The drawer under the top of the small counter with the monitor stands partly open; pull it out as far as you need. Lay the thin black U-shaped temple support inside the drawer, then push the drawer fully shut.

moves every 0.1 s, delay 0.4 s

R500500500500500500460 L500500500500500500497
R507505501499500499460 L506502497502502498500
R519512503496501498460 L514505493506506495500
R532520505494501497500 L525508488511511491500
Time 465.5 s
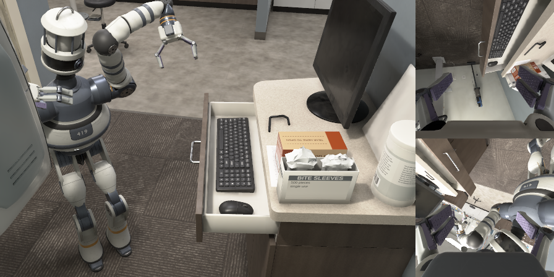C537 R383660507554560560416544532120e296661487 L473661578525574438596474508120e410637570

R542526506492502496460 L533511485514514488500
R547529507491502495460 L537512483515516486500
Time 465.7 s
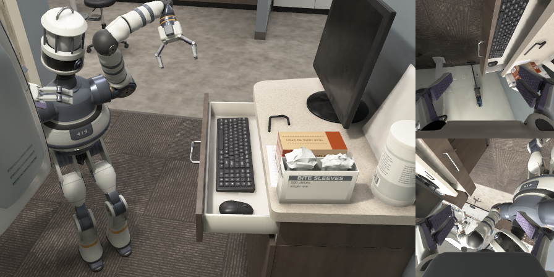C537 R383660507554560560416544532120e296661487 L473661578526575438596474508120e410637570

R548530507491502494460 L538513482515517485500
R548530507491502494460e527498496 L538512482516517484500
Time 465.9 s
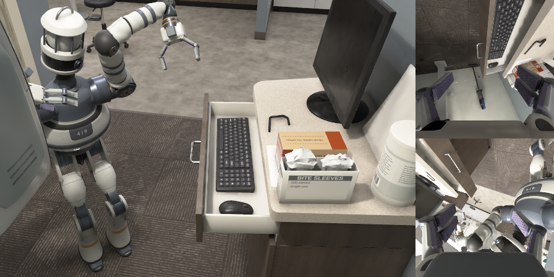C537 R388663508555561557417546531097e298661487 L476662576525577441595469501117e411637570

R548530507490502494462e530497498 L538512482516516484500
R548530507490502494500e532497500 L538512482516516484500
